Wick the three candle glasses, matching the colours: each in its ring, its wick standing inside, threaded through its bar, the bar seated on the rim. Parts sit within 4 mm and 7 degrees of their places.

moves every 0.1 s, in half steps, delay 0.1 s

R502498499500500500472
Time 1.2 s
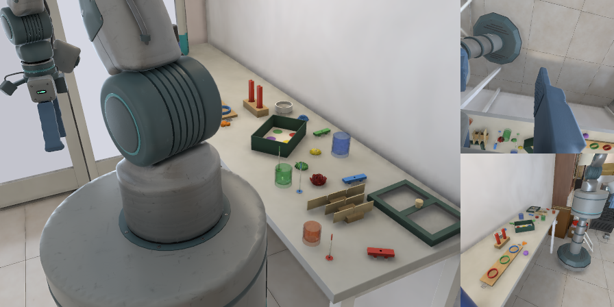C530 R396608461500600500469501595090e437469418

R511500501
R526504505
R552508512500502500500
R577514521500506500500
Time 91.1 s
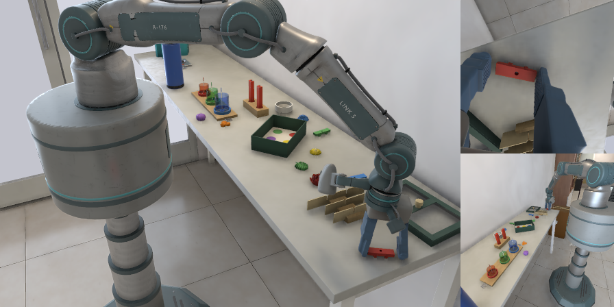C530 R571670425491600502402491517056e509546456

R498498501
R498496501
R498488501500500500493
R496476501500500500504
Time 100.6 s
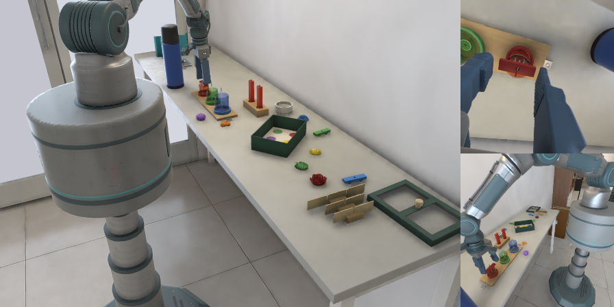C530 R463652674496600508460491591064e445531594

R521428473500496500500
R540440453500490500500
R560454434500482500500
R573470422500476500500
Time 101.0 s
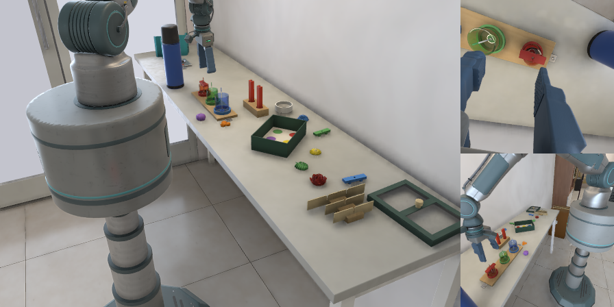C530 R469638667496600509455491589073e447518589

R577480416498470501500
R577488414498464501500
R577494414498462501500
R577496414500462500500
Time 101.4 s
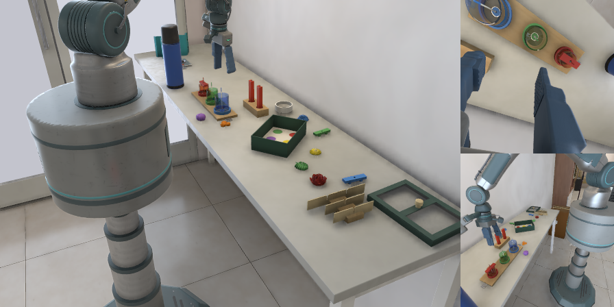C530 R488635648494600507433490574073e459507579

R576496413500464500500
R576496413498464499500
R577496414498464499500
R577498416498462501500
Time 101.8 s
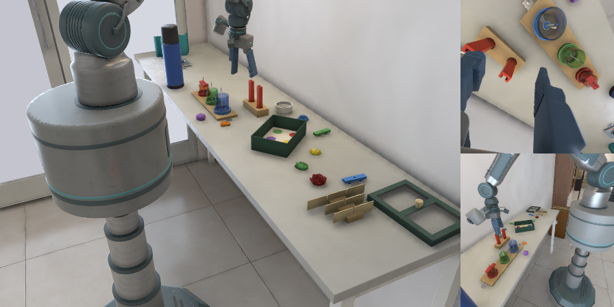C530 R503635633492600506418490556073e467504572

R577496414498462501500
R577496414500464500500
R577496414499464498500
R576496413498462499500
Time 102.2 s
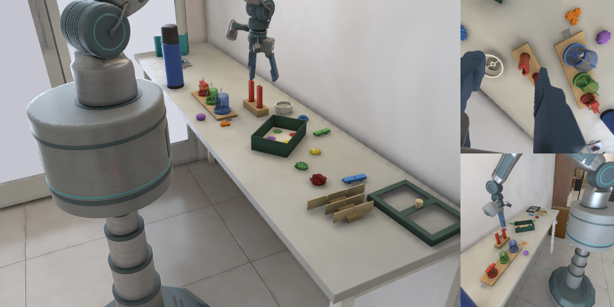C530 R522635613490599503405490528073e480504561

R577496414498462499500
R579498414500464500500
R579498414500464500500
R577498414498464499500
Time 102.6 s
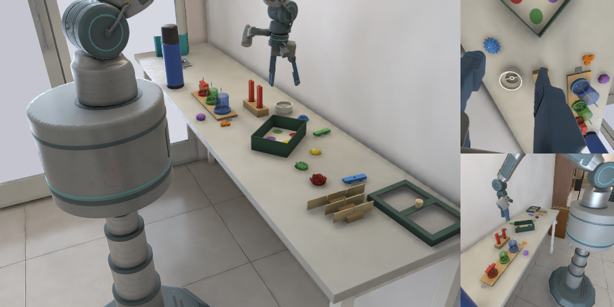C530 R539635596490599501401490501073e489505552

R575500415498462499500
R575508417498462499500
R575520417500464500500
R569536423500466500500
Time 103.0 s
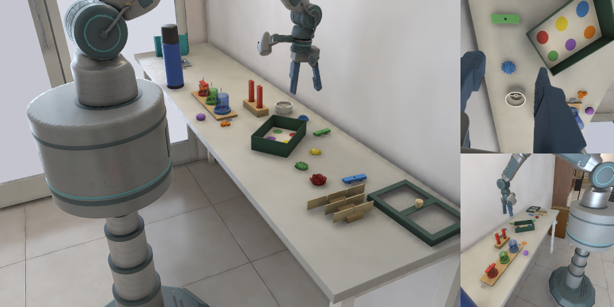C530 R555637579490599498404489474073e498511544

R559548432499468498500
R545562449498472499500
R533574463498480499500
R518572478499488498500
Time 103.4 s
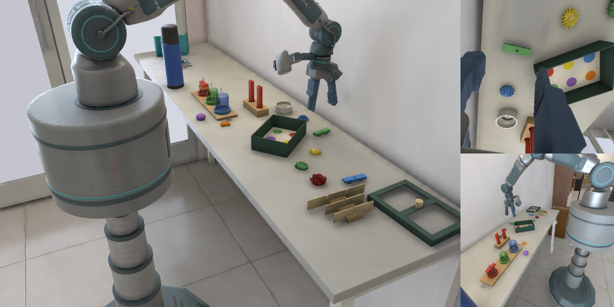C530 R565648568490599495411489456073e504520540

R507556489
R501532496
hold
hold
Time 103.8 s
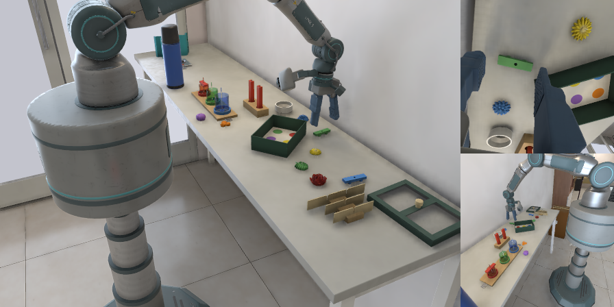C530 R567659566491599495412489453073e508531539

hold
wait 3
R498498501
hold
hold
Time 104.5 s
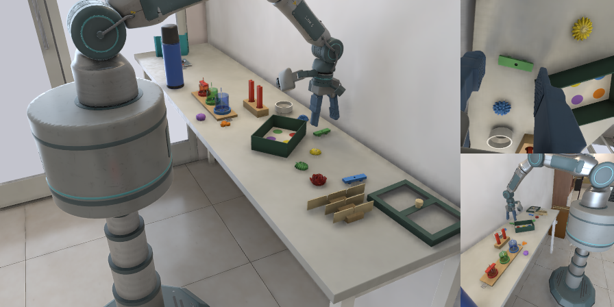C530 R567659566491599495412490453073e508531539

R498496499
hold
R498498499
R498510499
R499522498
R499536496
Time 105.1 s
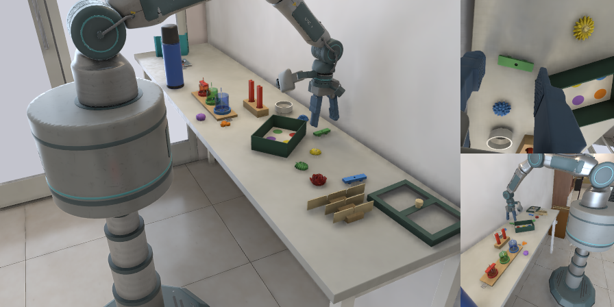C530 R567661566491599495412490453073e508533539

R499542496
R499538496
R499524498
R498510499
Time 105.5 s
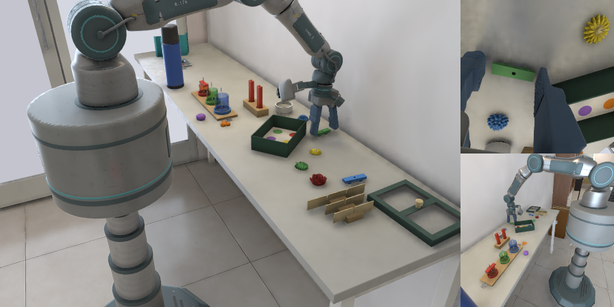C530 R567669566491599495412489453073e509539540

R498502501
hold
hold
R499496498500500500484
hold
